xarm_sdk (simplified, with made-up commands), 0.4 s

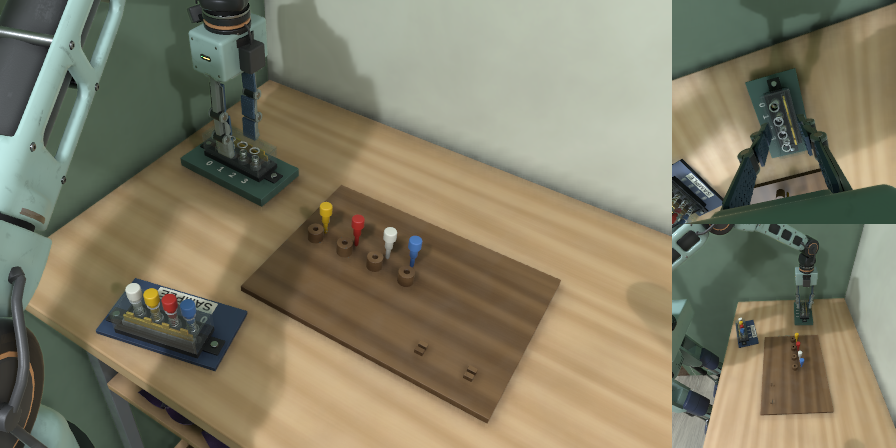R 613 239 73, 0 -1 -100, 100 -6 0, 45. Base. Camera -22 -306 676, 63 36 -69, 52 -85 3
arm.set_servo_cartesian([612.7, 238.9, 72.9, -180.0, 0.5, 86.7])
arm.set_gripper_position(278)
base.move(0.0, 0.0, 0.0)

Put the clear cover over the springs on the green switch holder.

arm.set_servo_cartesian([612.7, 238.9, 72.9, -180.0, 0.4, 86.7])
arm.set_gripper_position(370)
base.move(0.0, -0.2, 0.0)
